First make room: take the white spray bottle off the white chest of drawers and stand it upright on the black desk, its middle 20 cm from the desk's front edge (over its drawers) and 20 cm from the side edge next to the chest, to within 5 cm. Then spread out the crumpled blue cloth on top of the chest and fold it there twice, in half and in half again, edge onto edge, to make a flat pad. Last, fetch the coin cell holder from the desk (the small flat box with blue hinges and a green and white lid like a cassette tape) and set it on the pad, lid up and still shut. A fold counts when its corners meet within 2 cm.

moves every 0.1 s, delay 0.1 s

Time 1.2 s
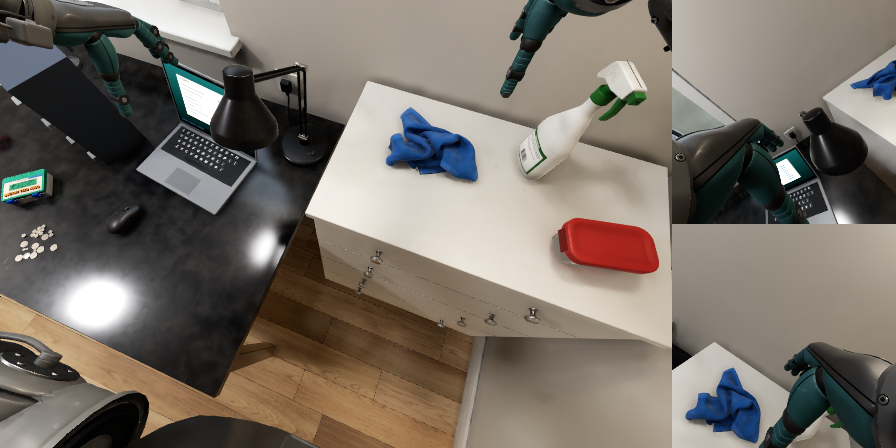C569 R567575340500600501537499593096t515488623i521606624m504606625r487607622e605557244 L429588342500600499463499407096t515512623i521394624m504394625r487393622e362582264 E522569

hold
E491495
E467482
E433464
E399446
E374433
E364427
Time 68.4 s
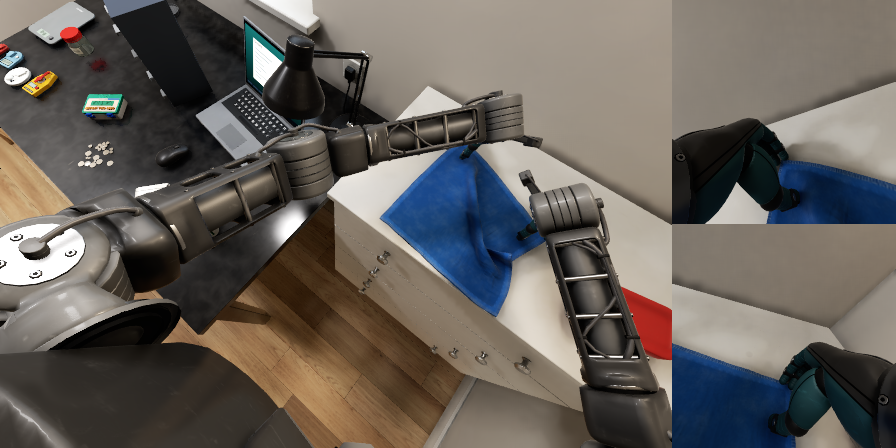C569 R615651301499600500599501516043t514517624i521574625m504576624r487576622e589605205 L585653359500600498475498403044t515482625i521424625m504423625r487423622e489605315 E547569

R513510510500496501500m501501501 L501504503500498500500
R518509513499495501500t501501500i501505501e497493512 L501503504500497500500
R519509514499495501500t502502501 L500503504500497500500m500499501
R519509513499494501500i501507502m500504502 L500503504500497500500
R519509513500494501500t502503501i501508502 L500503504500497500500
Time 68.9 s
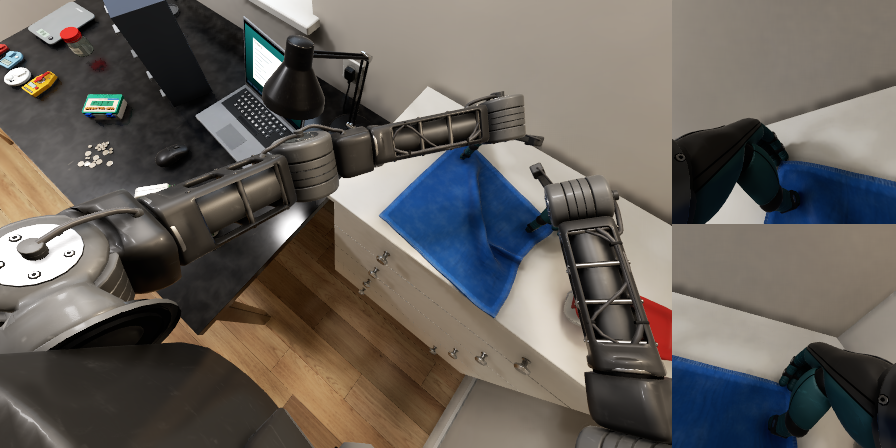C569 R623651307499600500597501523043t514515624i521572624m504574624r487576622e588602209 L586653360500600498479498402045t514484625i521424625m504425625r487423622e491603313 E547569

R519510513500495501500t502504500i501509501m500504502 L500503504500497500500t502498499m500498501
R519510513500495501500i501509501m500504502 L500503504500497500500
R519510513499494501500 L501503504500497500500t502498500m500497502
R518510512499495501500t501503500i501508501m500505502 L500503504500497500500
R511510507499497501500 Lm500496502
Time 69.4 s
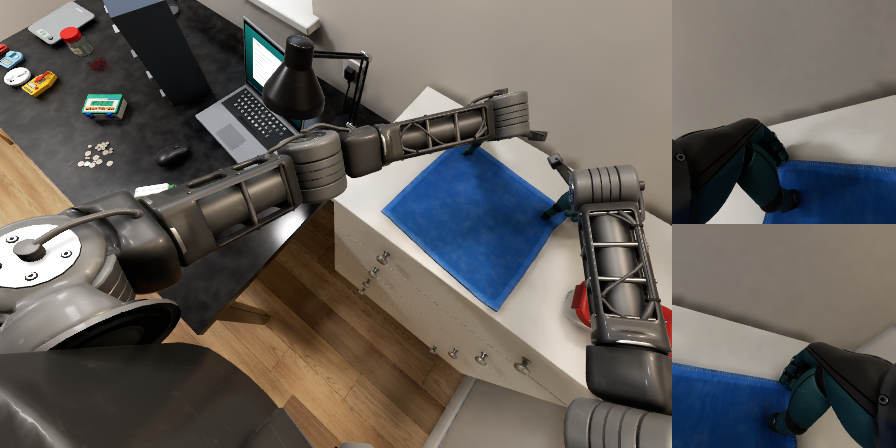C569 R634651316499600500594501534043t515518625i521577626m504574625r487576622e583596220 L587653363500600498484498401043t516483624i521424625m504425625r487423622e495600311 E547569

Rm500506502 Lm500496501
Rt501501499m500506502 L498504499t500499500m500496501
Ri500504500m499507502 Lm500497500
Ri500503500
Lt499500500
R500508496t500499500i500502500m500507502 Lm500499500
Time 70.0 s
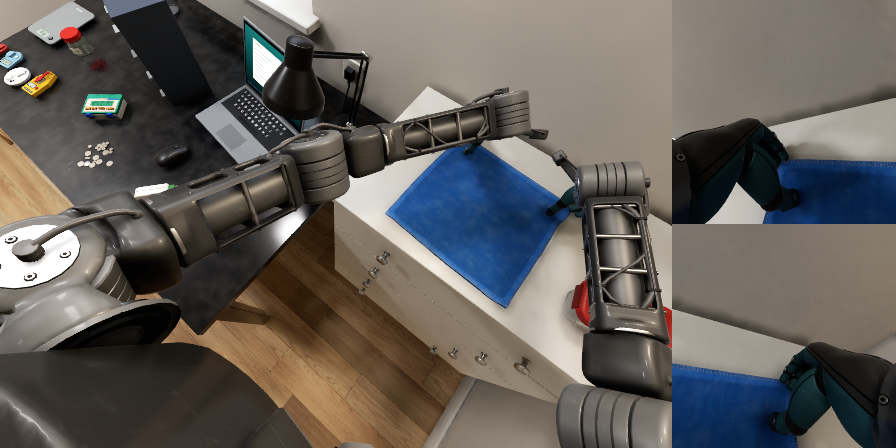C569 R635651317500600500594500535043t516519624i521579625m504575625r487576622e582595222 L587653363500600498485498401045t516482624i521424625m504422626r487423622e495600311 E547569

R499505496t500501501i500501501m500503502r500497500 L498504499t499498500i500502500m500502500r500503500
R499504496t500504500i500496500m500497500r500495500 Lt499495500i500505500m500505500r500506500
Ri500495500m500496500
Ri500494500m500496500 Lm500506499
Rt499500500i500499500m501500500r500497500 L498504500t500495499i500502499m500502499r500504500
Rt500506499i500496499m500499499r500497500 Lt501490498i500505499m500502499
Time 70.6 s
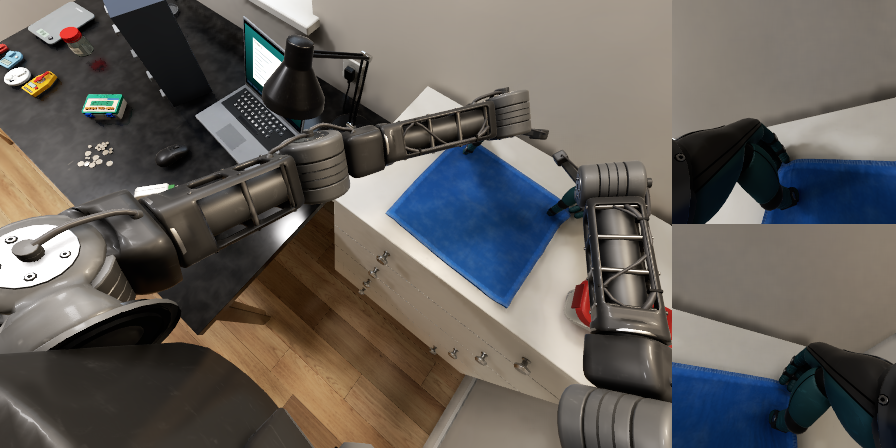C569 R635651317499600500594501535036t516522624i521575626m504572625r488571622e582595222 L587653363500600498485498401037t515480624i521429625m504428625r488429622e496600311 E547569

Rt500511498i500493498m500497499r500497500 Lt501485497i500507499m500503499r500503500
Rt501513498i500492499
Rt501510498i500494499m500497500 Lt501491499i500505500m500503500r500502500
Rt500507498i500495499m500497500r500498500 Lm500503500r500503500
Rt500505499i500496500m500496501r500497500 Lt500495499i500504499m500504500r500504500
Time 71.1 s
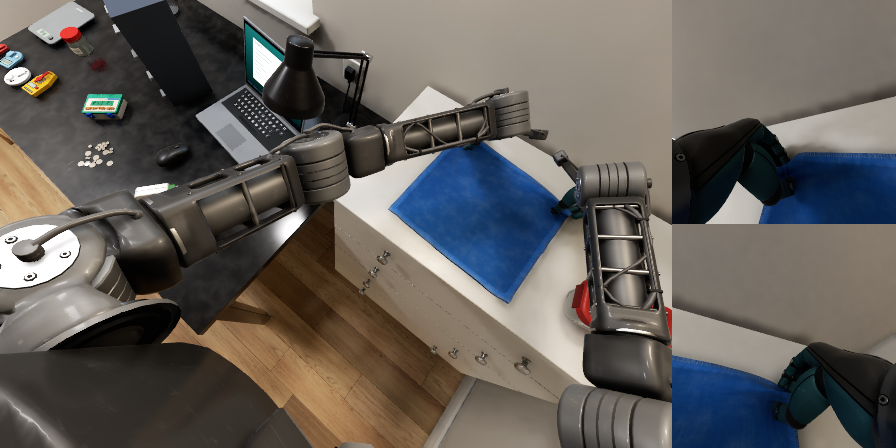C569 R635651317499600500594501535019t517533622i521567624m504568624r488568622e582595222 L587653363500600498485498401017t516466622i521436624m504431624r488433622e496600311 E547569

Ri500497500m500497500r500497500 Lt500495499i500504499m500504500r500504500
Rt499503500i500497500r500497500 Lt500495499i500504499m500504500r500504500
Rt499504499i500496499m500498500r500497500
Rr500497500 Lt500496499i500503500m500502500r500502500
R499498497t500504500m500498501r500497500 L497496499t499495499i500503500m500502500r500502500
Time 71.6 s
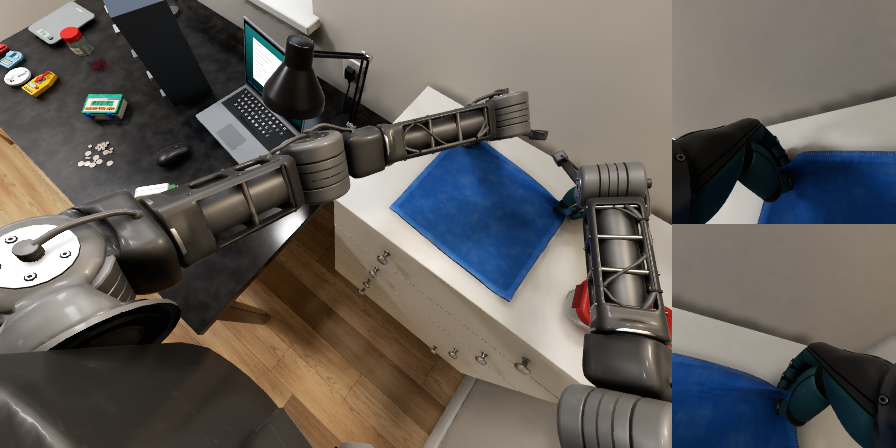C569 R635651317499600500594502535009t517539621i521562624m504563623r488563622e582595222 L587653363500600498485498401008t517462621i521441623m504437624r488439622e496600311 E547569

R498491496i500498500 L495487498
R497485495t499503499m500498500r500498500 L495480496t500495499i500504499m500502500r500502500
R496481496t499504499i500496500m500497500r500498500 L496478496t500495499i500505499m500502500r500502500
R498486496r500498500 L497484497m500502500r500502500
Rm500498500r500498500 Lt500494498i500506498m500502499r500502500
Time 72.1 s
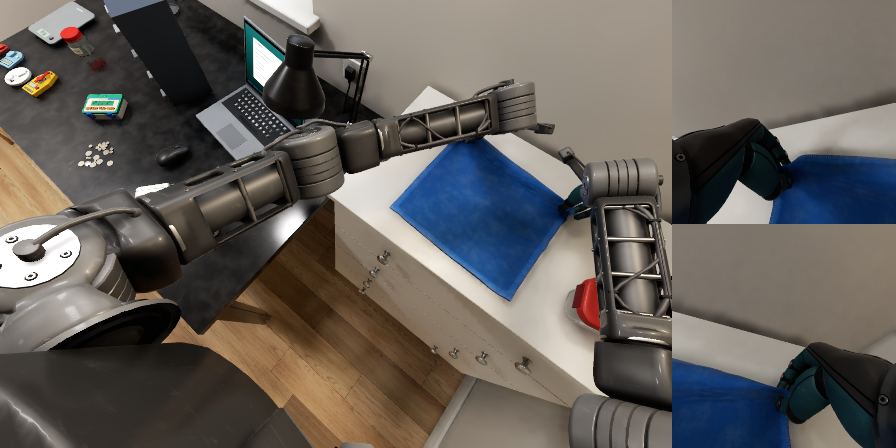C569 R633645315498600499594502534004t516541622i521560624m504560624r488559622e585595218 L585646361500600498485498401004t516460622i521442624m504440624r488442622e492600314 E547569

Rt500506498i499495499m500497499r500498500 Lt500493498m500502499r500502500
Rr500498500
Rr500498500
R500500500t500507498 L500499500m500501500r500501500
R495493495500495500500m500498500 L495493495500505500500i499507498e488502510
R489484488501489500500i500495499e519502472 L489484487501513500500
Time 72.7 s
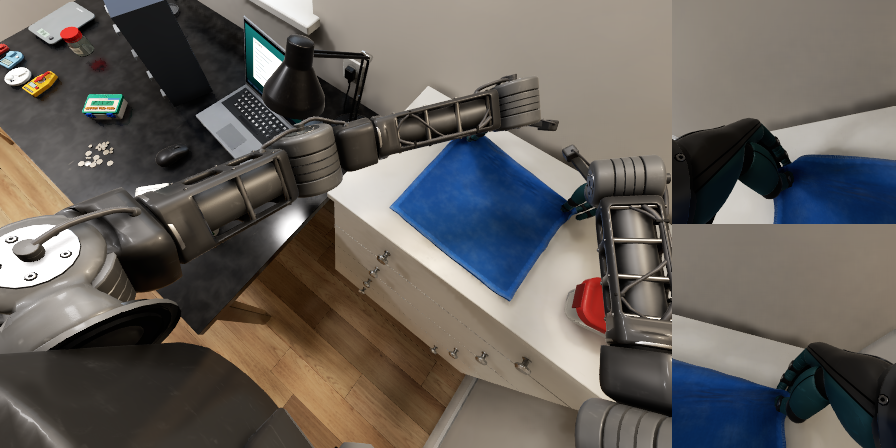C569 R633644314498600499594502534003t516541622i520559624m504558624r488556622e586595218 L585645361500600498485498401003t517460622i521442624m504442624r488444622e492600314 E547569

R485479482501484499500i500494498m500497499r500499500e524501463 L483479482501518500500m500501500
R483479480500483499500t500507497e521500463 L482478479501520500500t500493498
R482480481500483500500t500508497m500497499r500499500 L481479480500520500500m500501500r500501500
R482482481500483501500i500494498 L481482480500520500500m500501500
R482486480500483501500 L481486479500520500500t499492497i500508498m500502500
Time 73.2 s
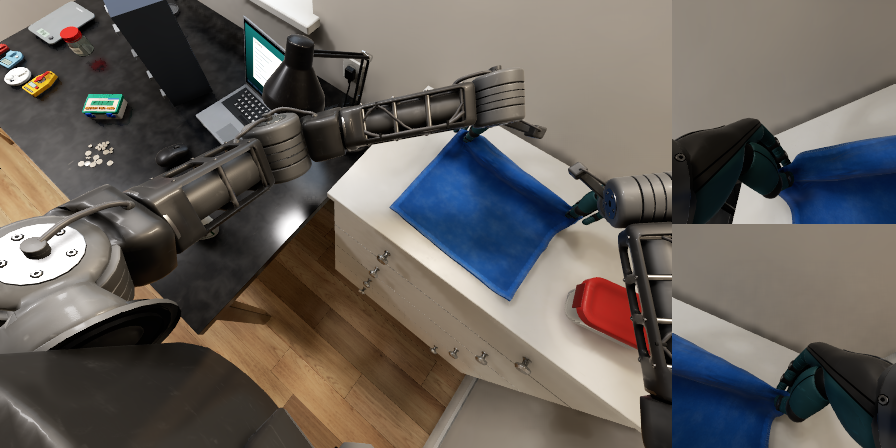C569 R625634305500600500581500559002t517541622i521559625m504558624r488555622e596595199 L577634352500600500454500411003t517460623i521442625m504443624r488446622e474605325 E547569

R482489480500483500500 L482489479500520500500
R482493480500483500500 L481493479500520501500r500501500
R482496480500483500500 L481496479500520500500t499491497i500509497
R483500479500484501500 L481500479500519500500
R483503480500484501500 L481503479499518500500m500501499
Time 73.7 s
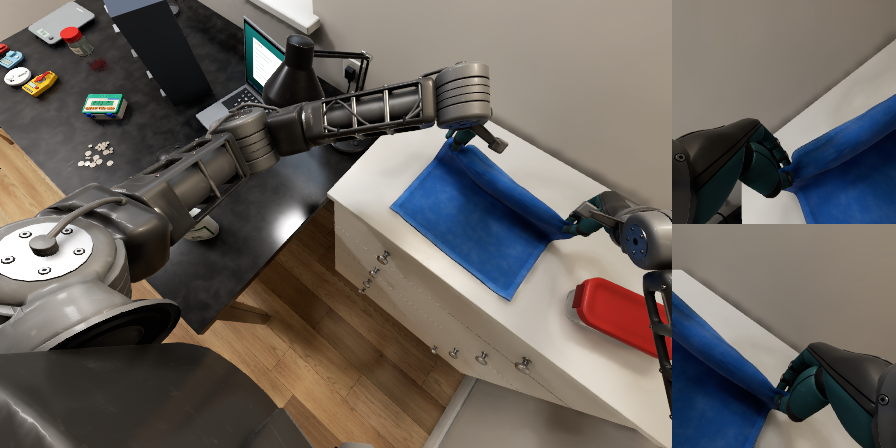C569 R616630295501600500560500580002t517541622i521559625m504557624r488555622e600597184 L567630341501600500426501432002t517459623i521442625m504444624r488447622e460608329 E547569

R484506481500485501500e503501475 L483506480499517501500i499509497r500501500
R484509482500486501500e502501477 L484509482500516501500m500502500
R485512484500488501500e501501479 L485513484500515500500
R486516485500488500500 L486516484500514500500
R487517486500489500500 L486518485499513500500
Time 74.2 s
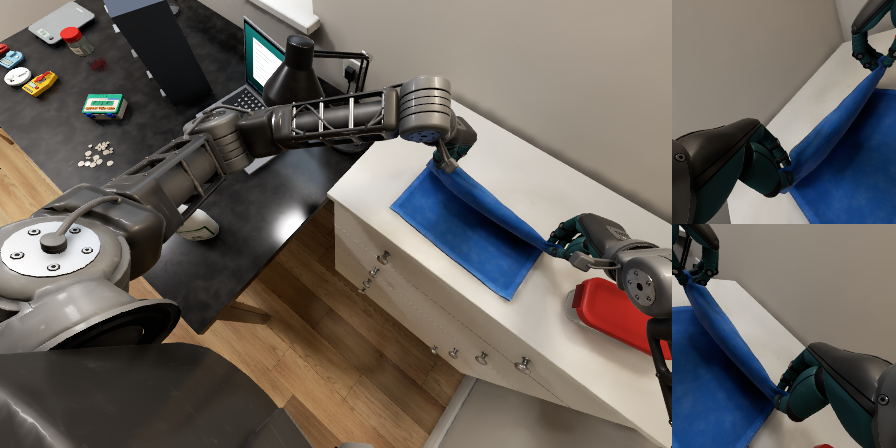C569 R608633287500600500540500592002t518541622i521559625m504557624r488555622e601597174 L559633332500600500411500454001t517459623i521442625m504445624r488448622e450610330 E547569

R488519486500489500500 L487519486499512500500
R489520486500490501500 L488520487500512500500
R489521487500490501500 L488521486500512500500
R489521487500490500500 L488521487500512500500t499490497e483501500
R488521487500490500500 L488520487500511500500
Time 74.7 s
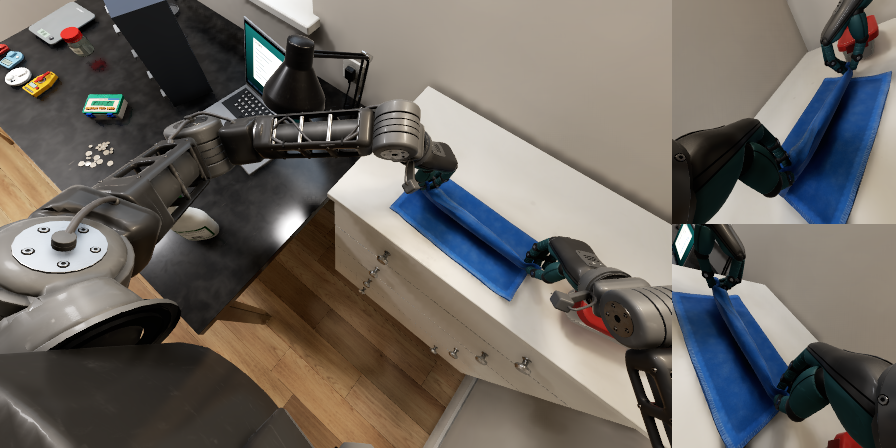C569 R602644279500600500520500598002t518541622i521559625m504557624r488555622e600601164 L552644324500600500403500477001t518459623i521442625m504445624r488448622e439613330 E547569

R491515490500493500500 L491515491500508500500i499510497r500501500
L496507495m500502499
Lt499490496
Li500511496r500501500
hold
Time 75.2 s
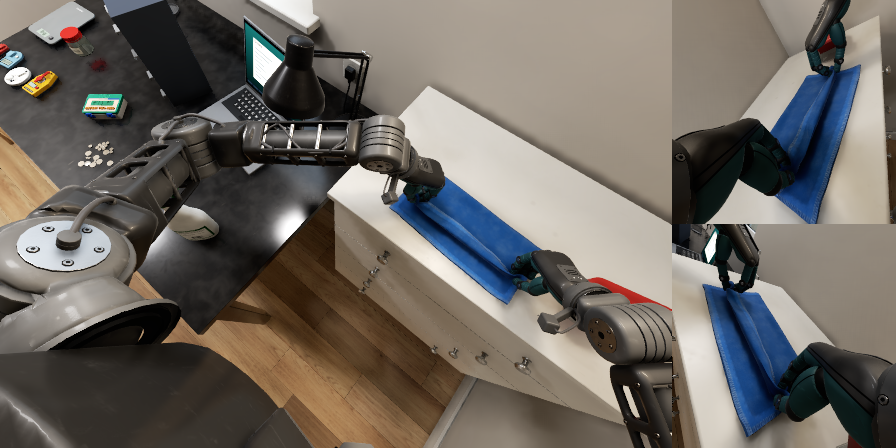C569 R599649276500600500512500599001t518541622i521559625m504557624r488555622e599601161 L549649321501600500401501486001t518459623i521442626m504445624r488449622e436613329 E547569

hold
hold
R498499497 L497498497
R495497494 L494497493
R494499493 L492500492
R494502494 L493503493
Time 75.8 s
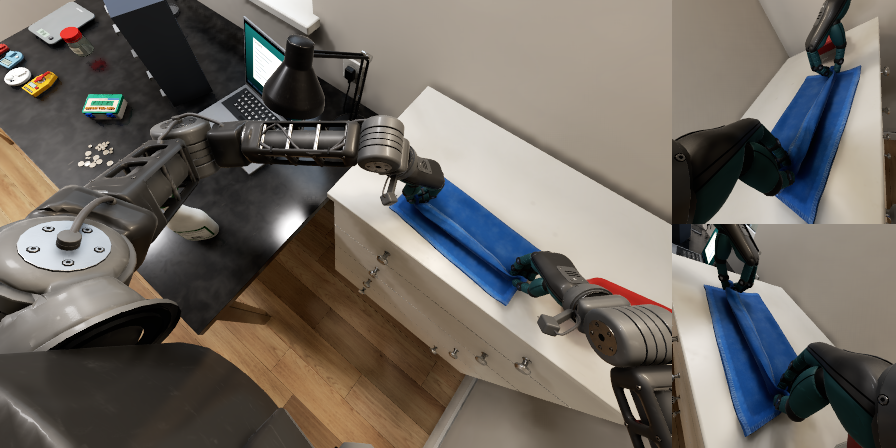C569 R598648274500600500512500599001t518541622i521559625m504557624r488555622e599601160 L548648319501600500401501486000t518459623i522442626m504445624r488449622e434613329 E547569

R497503496
R499502498 L499501499
hold
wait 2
R500499500
R499493499
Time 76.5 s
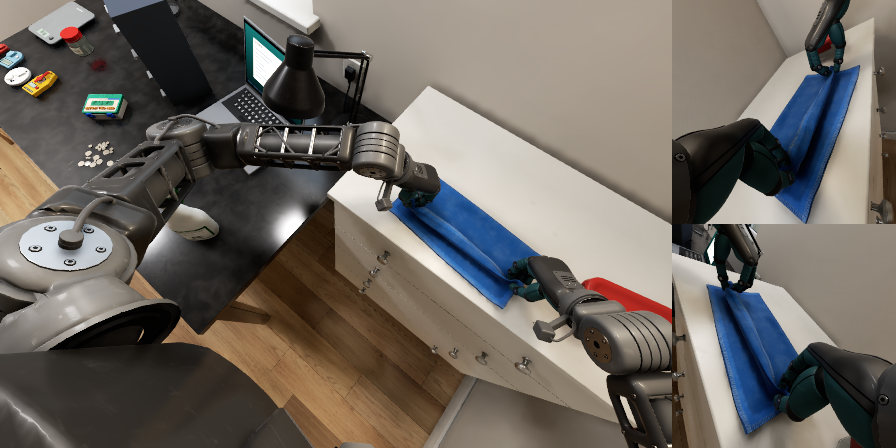C569 R596649273500600500512500599001t518541622i521559625m504557624r488555622e599601159 L546649318501600500401500486000t518459623i522442626m504445624r488449622e433613329 E547569

R498488497
R496489495
R494494493
R494501494
R496505495
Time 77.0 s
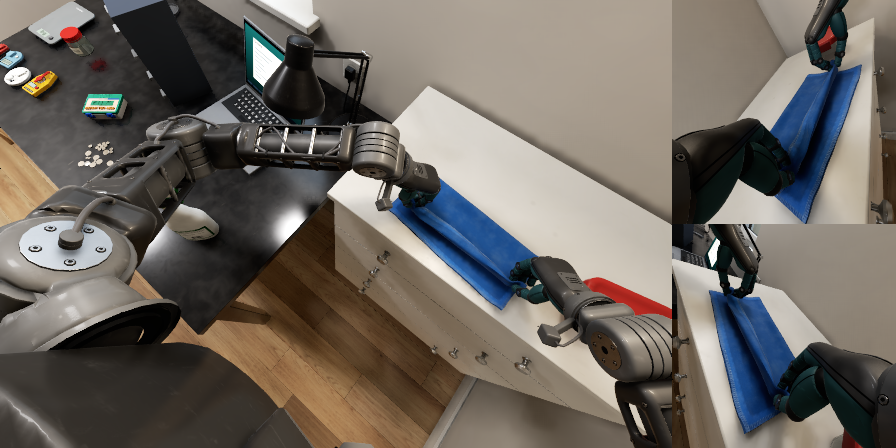C569 R595645271500600500512500599001t518541622i521559625m504557624r488555622e599600157 L546649318501600500401500486000t518459623i522442626m504445624r488449622e433613329 E547569

R498505498
hold
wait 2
Rt498505499i500495499m500500499r500502500 Lt498492497i499508497m501500500r500498500
Rt497494501i500503500m500507501r500509501 Lt498504500i499498499m500492501r500491500
Rt497482502i500511500m500515501r500517500 Lt497517501i499488500m500485501r500480500
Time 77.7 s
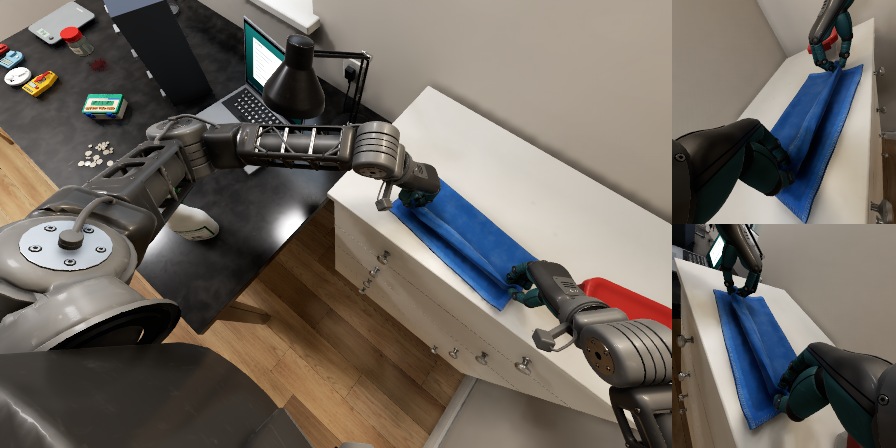C569 R594646270500600500512500599002t518541622i521560625m504557624r488555622e599600156 L546649318501600500401500486001t518459623i522442626m504445624r488449622e433613329 E547569

Rt497479502i500514501m500515501r500513499 Lt498521502i500485500m500485501r500484500
Rt499484501i500511501r500510499 Lt499517501i500487500m500488500r500490499
Rt500493500i500505500m500504500r500506500 Lt499508500m500494500r500493500
Li500498500
hold
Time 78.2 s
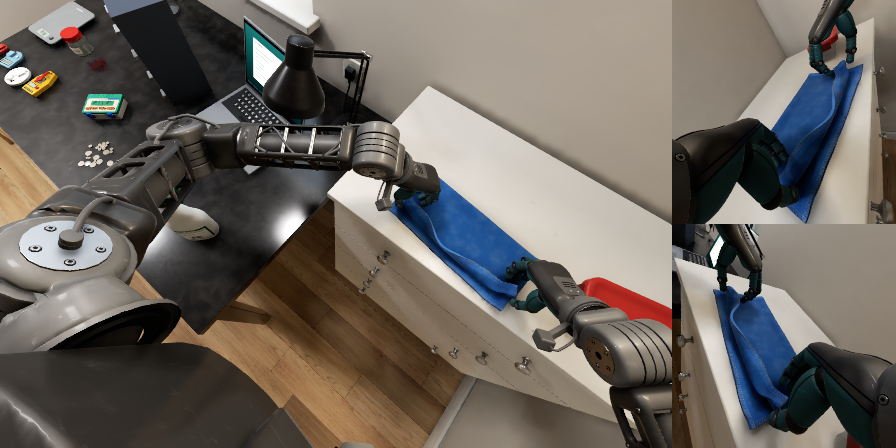C569 R594646270500600500512500599039t515520624i521574625m504574625r488574622e599600156 L546649318500600500401500486040t515481624i521426625m504426625r488427622e433613329 E547569

hold
hold
hold
hold
R500498500 L500498500
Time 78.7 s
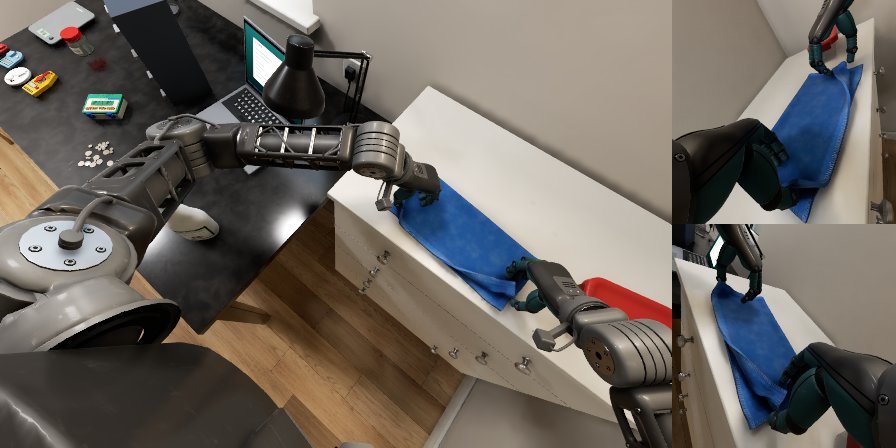C569 R594646270500600500512500599039t515520624i521574625m504574625r488575622e599600156 L546649318500600500401500486040t515481624i521425626m504426625r488426622e433613329 E547569

R503486502 L499486501
R507474504t500499500m500501500 L497473503r500499500
R514469509500501500500 L495468507500499500500
R520474512500502500500i500501500e506489513 L491472510500498501500t500501500i500499500m500499500
R528481517500502500500 L488478514500498500500
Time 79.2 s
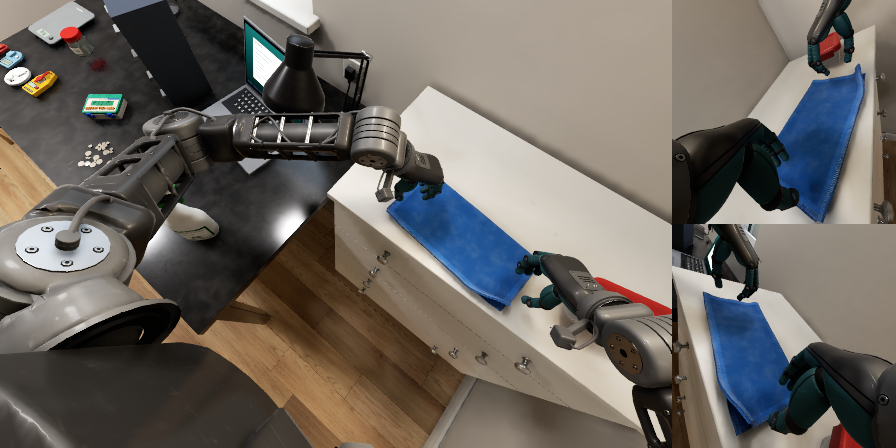C569 R597638272500600500513500599040t515519624i521574625m504575625r488575622e600597158 L545641319501600500401500485041t515481624i521425626m504426625r487425622e433610331 E547569

R534486520500503500500t500499500i500501500m500501500r500501500 L485482517500497500500m500499500r500499500
R537489523500503500500 L484486519500497500500m500499500
R539490523500503500500t500499500i500501500m500501500r500502500 L483487519500497500500t500501500i500499500m500499500r500499500
R540490524500503500500t500499500r500501500 L483487519500497500500m500499500
R537491522500504500500 L484488518500497500500
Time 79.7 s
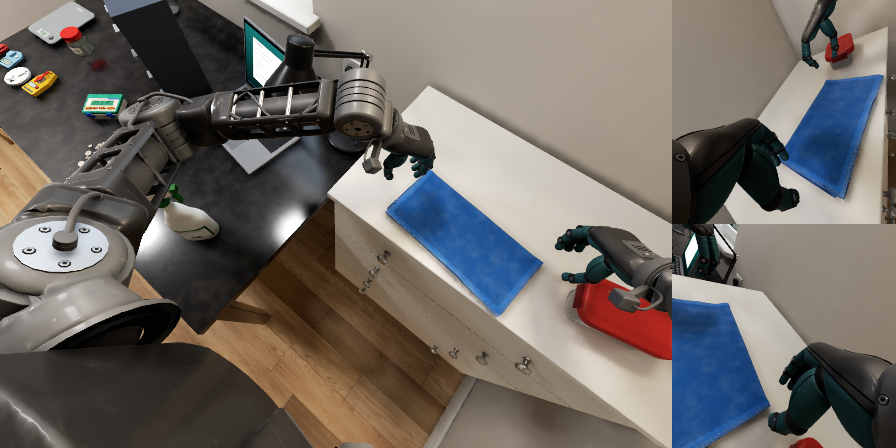C569 R613630282500600500517500598042t515518624i521576625m504576625r488576622e602594169 L538631327500600500402500481043t515482624i521424626m504424625r487424622e426605333 E547569

R523494515 L490492512
R509498505
hold
hold
R482504514500496499500 L503504496500502500500
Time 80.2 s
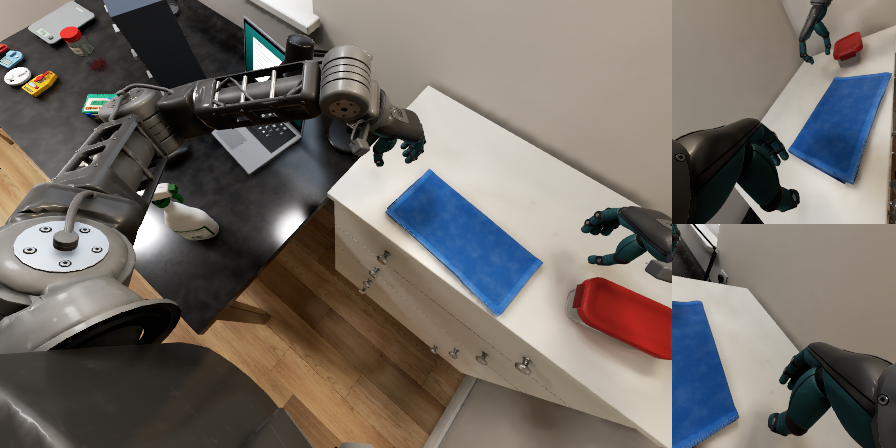C569 R624628288499600500521500598043t515518624i521576625m504576625r487577622e602593177 L534628332501600500402501478044t515482624i521424626m504424625r487424622e422602333 E547569

R464508528499492500500e496502523 L506507491500504500500
R452510537499490500500 L507510488500505500500
R453508536499490500500 L507509488500505499500
R453509535499490500500 L507510488500506499500
R453509535499490500500 L507509488500506499500
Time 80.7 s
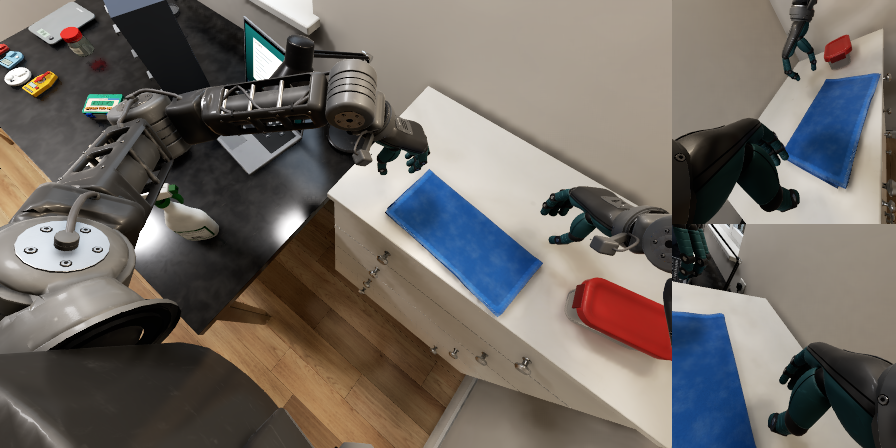C569 R607631301500600499509501600043t515518624i521576625m504576625r487577622e600595188 L536631328501600500401501484044t515482624i521424626m504424625r487424622e424604333 E547569

R454509535499490500500 L508509489500506499500
R454509535499490500500 L508509488500505499500
R454509535499490500500e481500538 L507509488500505499500
R453509535500490500500e480498536 L507509488500505499500
R453508535500490500500 L508509488500506499500
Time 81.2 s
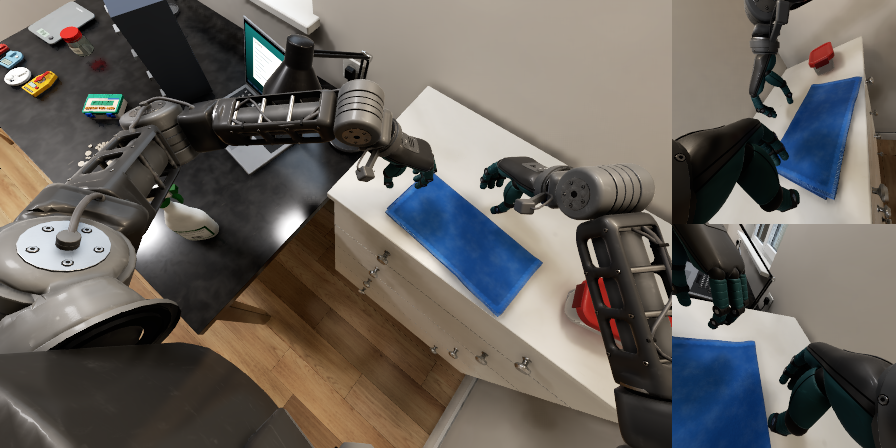C569 R584636319500600496491504600043t515518624i521576625m504576625r487577622e592597207 L540636322502600500400502494044t515482624i521424626m504424625r487424622e427607332 E547569

R455510534499491500500 L507510488500506499500
R460512530499492500500 L506514490500505500500
R468515524500493500500 L505519492500504500500
R482520513 L504525495
R493523505 L501528498
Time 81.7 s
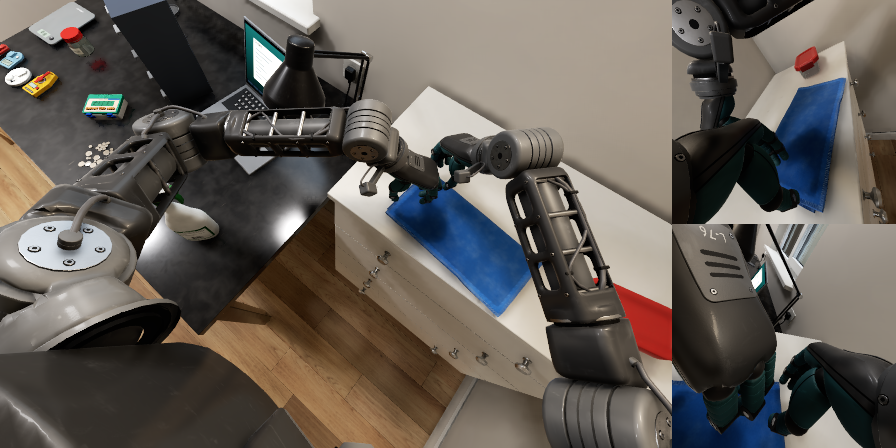C569 R563642334501600495476505597043t515518624i521576625m504576625r487577622e578597225 L543642317503600499400503503044t515482624i521424626m504424625r487424622e430611330 E547569

R499522500 L500525500
R500517500 L500518500
R500509500 L500509500
Lt501500500
Rm500502501
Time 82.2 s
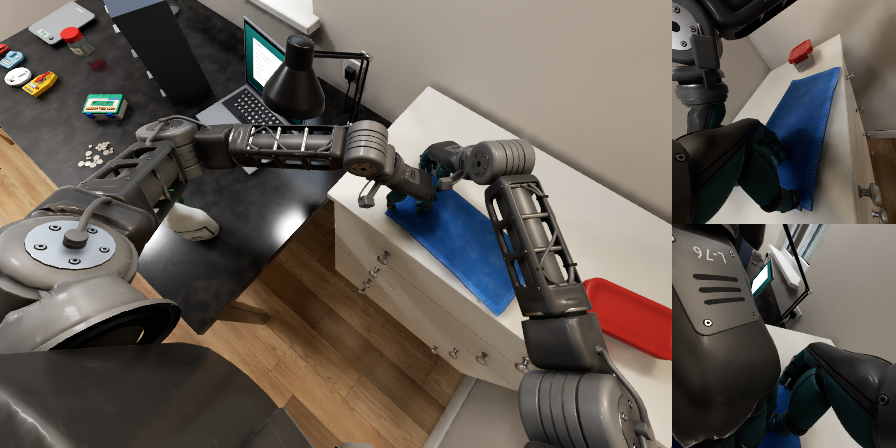C569 R561650336501600495475505597043t515517624i521576625m504575625r487577622e575601226 L544652316504600500400504504045t515483624i521424625m504424625r487424622e429614328 E547569

Lt500499500
hold
R501503499m500503501
R501504499t500505500i500495500m500497501r500495500 L499504499t500495500i500505500m500505500r500505500
Rm500496501
Rt500505500
Rm500500501r500495500 Lt500496500
Rt500510499i500496500m500499500r500495500 Lt500495499i500504499r500505500
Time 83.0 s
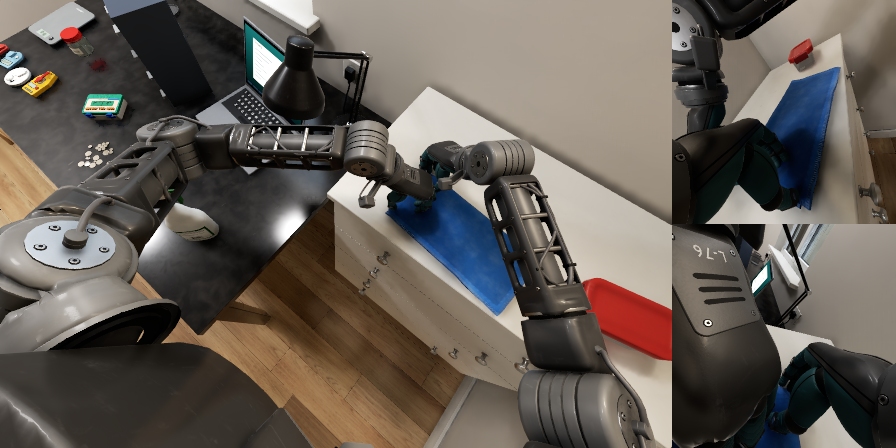C569 R561650336501600496475504597037t516519625i521571625m504571625r488572622e575601226 L544652316504600500400504504038t515481624i521427626m504427625r487428622e429614328 E547569

Rt500515497i500493499m500497499 Lt501490499i500507499m500504499
Rt500516496i500492498m500496499r500497500 Lt501486497i500509498m500505498r500504500
Rt499514497i500494499m500496500r500497500 Li500508499m500505499r500503500
Ri500496499m500497500r500497500 Lt501492499i500506499m500505500r500503500
Ri500497500r500497500 Li500505499r500503500
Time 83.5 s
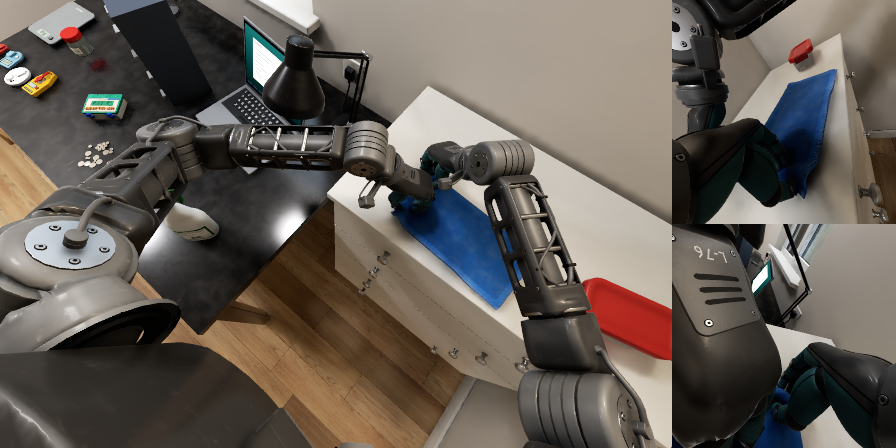C569 R561651336501600495475505597019t518531622i521563624m504566624r488566622e575601226 L544652316504600500400504504020t515468622i521435624m504431624r487434622e429614328 E547569

Rt499507498i500497499m500498500r500497500 Lt501496500i500505499m501505500r500503500
Rt499508498i500497499m500498500 Lt500496499i500506499m501505499r500504500
R501501499r500498500 L498501499t500496499m500505499r500504500
R503493497i500498500m500499501 L500494496t500496499i500505499m500505499e503496503
R506484494t498507498i500497500m500498500r500498500 L503485494i500505499r500503499
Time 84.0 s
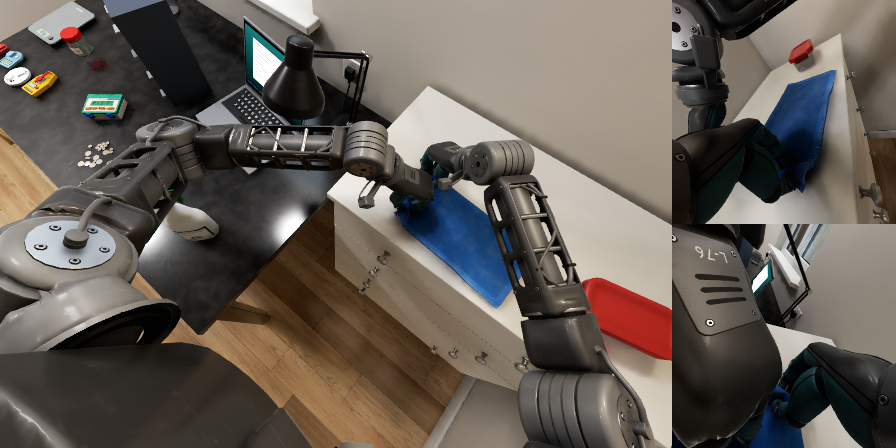C569 R561651336501600495475505597013t518534622i521560623m504563623r488562622e575601226 L544652316504600500400504504011t516463621i521439624m504435624r487439622e429614328 E547569

R507476493t498506499m500498500 L506479493t501496499i500505499m500504499
R507476494t499506499i500496500m500497500r500498500 L507478493t501496499r500502500
R505484496t499507498r500498500e508490497 L503486495i500504499m500503500r500502500
Rt499508498i499495499m500497500r500498500e504494499 Lt501495499r500502500
Ri499495498m500496499r500498500 Li500505499m500503500r500502500
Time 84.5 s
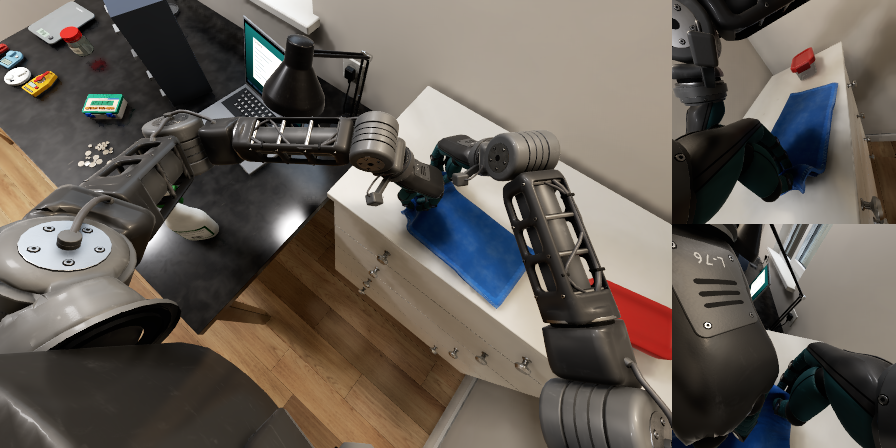C569 R563642333501600495475505597009t517536623i521559624m504562625r488559622e580597223 L546643313504600500400504504006t516461622i521442624m504440624r487442622e433612330 E547569

Rt499509497r500498500 Lt501495499r500502500
Ri500495498m500496499r500498500 Lt501494499i499506499m500504499r500502500
R502497499500499500500i500495499 L502497498500502500500t501493498r500502500
R510487491501495500500 L510485490500507501500i499507498m501505499r500502500
R519476483502491501500 L518473483500513501500t501492498i500507498r500502500
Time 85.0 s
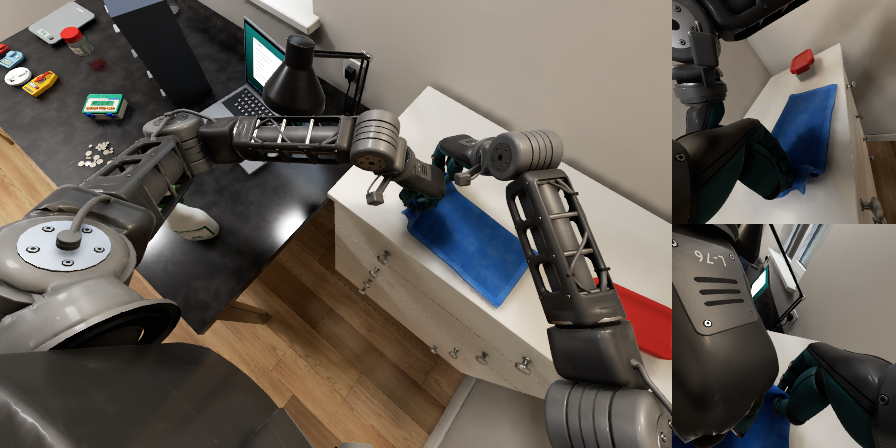C569 R564640332501600496472505596007t517537623i521558625m504560625r488556622e581597222 L547641312503600499400503508004t515461622i520443625m504442625r487445622e435611330 E547569

R525470478503489501500t499509497i500494498r500499500 L524467478500516502500r500502500
R525472477503489501500t499510497 L524469477501517502500t501491497i500508498m500504499r500502500
R525477476502489501500 L524475476501517502500r500502500
R527483475501488501500m500497499 L526481475500518501500m500504498
R529490473501487501500i500494498 L528489473500518501500t501490497i500508497m500504499r500501500
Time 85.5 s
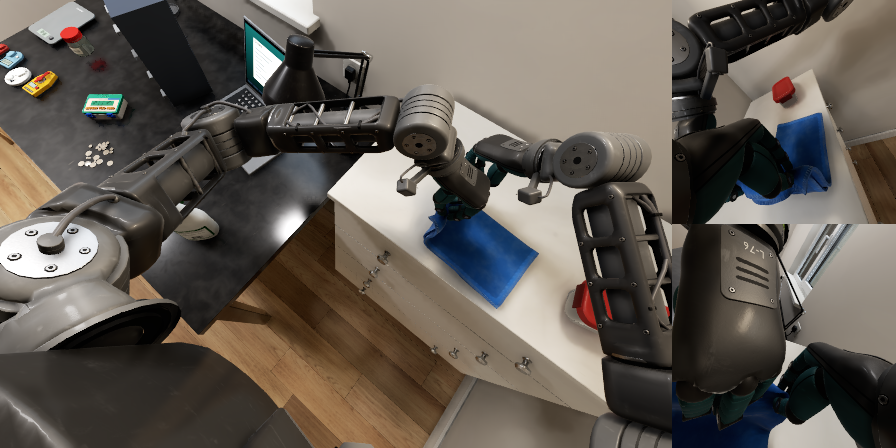C569 R577627320500600500454500589005t518538623i521558625m504558624r488555622e590595212 L560627300500600500407500537003t516461623i521444625m504444625r487449622e455608331 E547569

R529496472500487500500r500499500 L528496472500518500500
R528503473500488500500 L527502473500517500500m500504499
R525507476500489500500i499493498e508500485 L524508476500516500500t500489496i499509497r500501500
R522513479500491500500 L521512479500514500500
R519517482500492500500 L518517482500512500500
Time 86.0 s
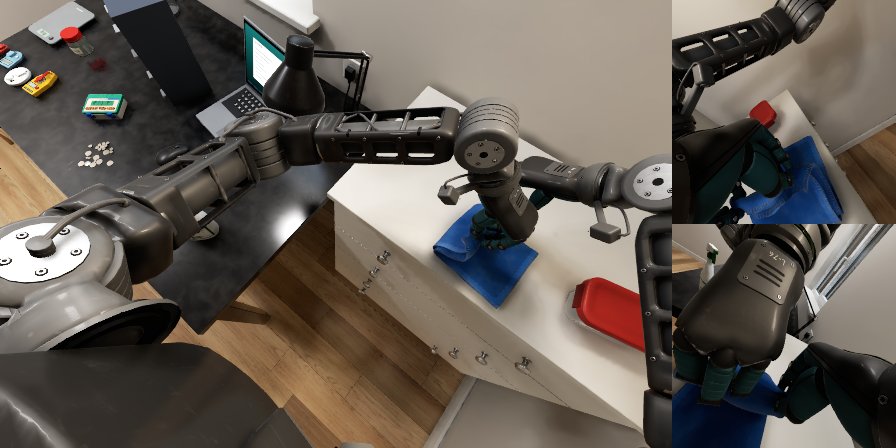C569 R589628308500600500439500579005t518538623i521558625m504557624r488554622e594595205 L572628289500600500420500560001t516461623i521444625m504445625r487450621e470607326 E547569

R516522484500493500500t498510497m500498499 L516520485500510500500m500504499
R515523485500494500500 L514523486500509499500
R515523486500494500500 L514524487500508499500
R514523486500494500500m500497500r500499500 L514523487500508500500i499510497r500501500
R514522487500494500500i500492498 L514522486500508500500t500488496
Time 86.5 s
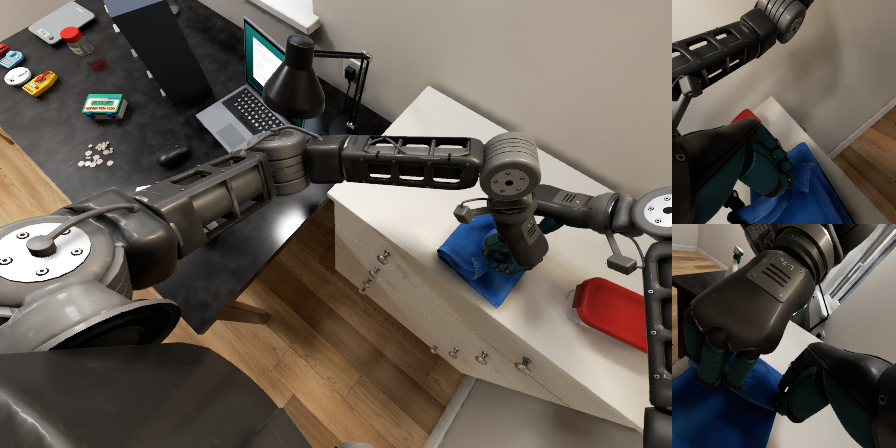C569 R598640300500600501429500571004t518538623i521558625m504557624r488554622e594600199 L581640280500600500433500574001t516461623i521444626m504447625r487450622e481610318 E547569

R513521487499495500500 L512520487500508500500
R508513492499497500500t498511496i500491497r500499500 L507513492
L503505498500502500500i499510496m501503498
Rm500497498
hold
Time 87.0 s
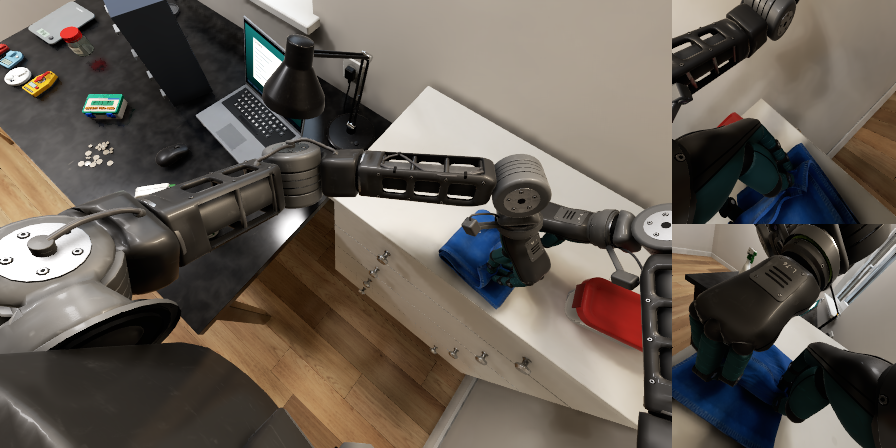C569 R601645296500600500426500567004t518538623i521558625m504556625r488552622e594601198 L584645277500600500439500579000t516461624i521445626m504447625r487451622e485611314 E547569

R501500499m501497499 L500500499t500487496
R503499495 L503499495
R505499492 L505498492
R504500493 L504498493
Lm500504499r500501500
L500500500
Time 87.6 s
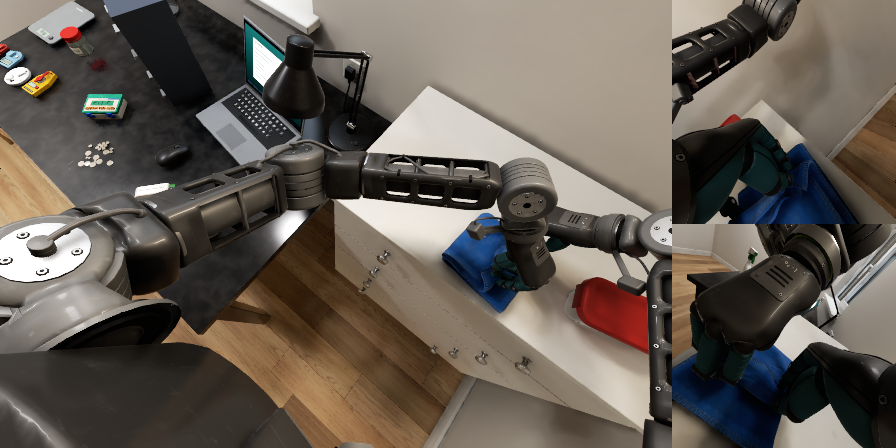C569 R603645294500600500426500568004t518538623i521558625m505556625r488552622e595601197 L585645275500600500439500579000t516461624i521444626m504446625r487451622e487610313 E547569

R500500500
hold
R500497500 L499498500i499511496
R499490501 L498490501
R499483501 L498483501
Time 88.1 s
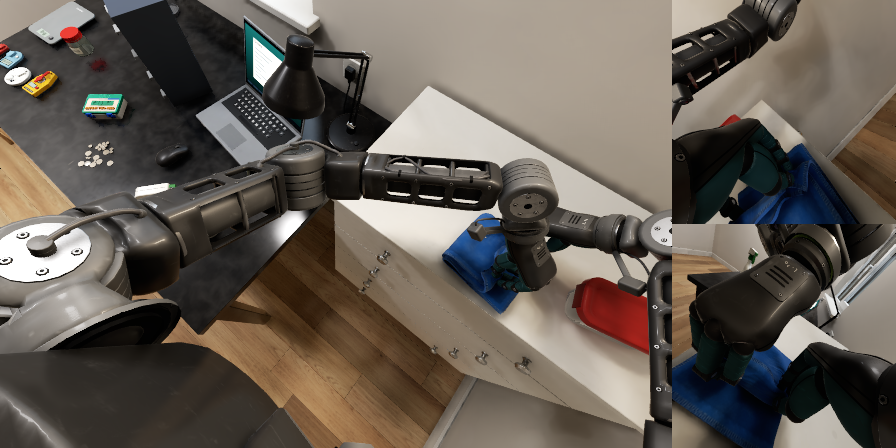C569 R602644294500600500426500567004t518538623i521558625m505556625r488552622e595601196 L585644275500600500439500579000t516461624i521444626m504447625r487452621e487610313 E547569

R499481500 L500481499t501487495m500504498
R501485498 L501486497
R502495495e503496495 L502495495
R504505494e502499494 L503504495
R504511495 L504512495
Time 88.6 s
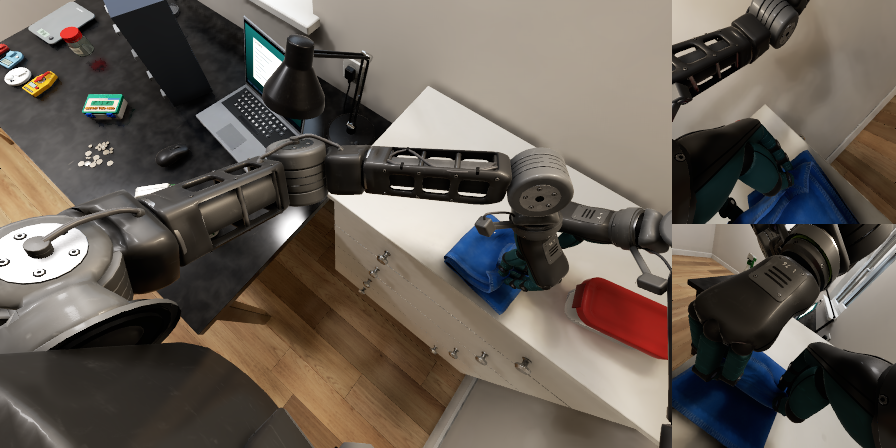C569 R603638293500600500426500567003t518538623i521558625m505556625r488552622e597599195 L586638274500600500439500579000t516461624i520444626m504447625r487452621e488608313 E547569

R503514496 L503515496
R502513497 L502515497
R502510498 L502512498
L501507499
hold
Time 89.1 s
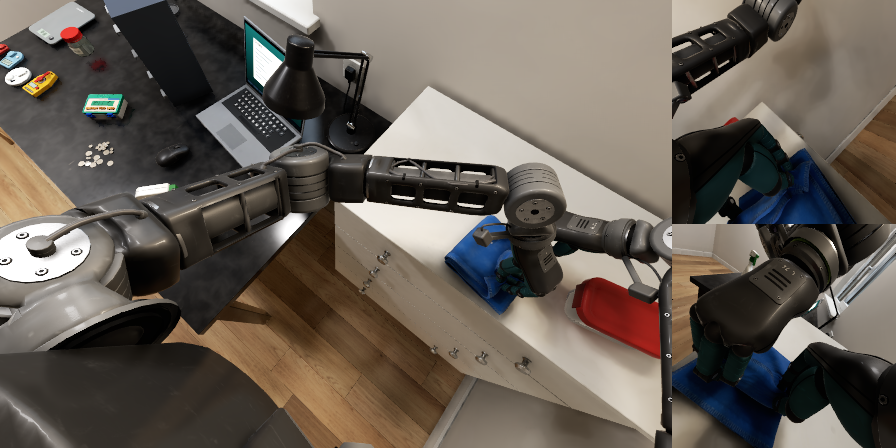C569 R604644291500600500426500567003t518538623i521558625m505556625r488552622e596601194 L587644272500600500439500579000t516461624i520444626m504447625r487452621e488610311 E547569

L500500500
hold
Rt498510497m500498499 Lt501488496i500510497m500503499r500499500
Rt498502499i500500499m500505500r499507501 Lt500497498i500502499m500496500r499491501
Rt497489501i500510500m499514501r500515501 Lt499511500i500489499m500486500r499479502
Rt497482501i500515500m500515500r500518500 Lt499519500i500480500m500484500r500478500
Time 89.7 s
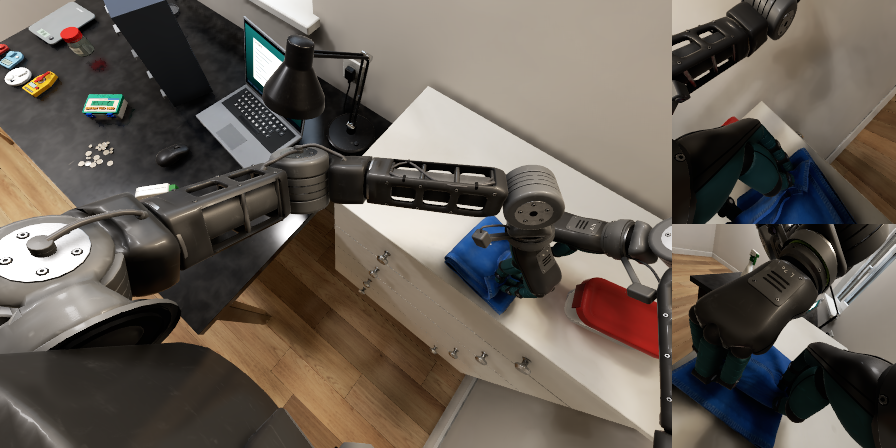C569 R604644291500600500426500567007t518537623i521560625m504559625r487557622e596601194 L587645272500600500439500579003t516462624i521444626m504445625r487446622e488610311 E547569

Rt498482501i500515500m500513500r501511499 Lt499519501i500482500m500484501r501486499
Rt499490500i500508500r500509499 Lt500511500i500491499m500490500r501492499
Ri500502500 Lt500503500i500498499
hold
Lr500499500
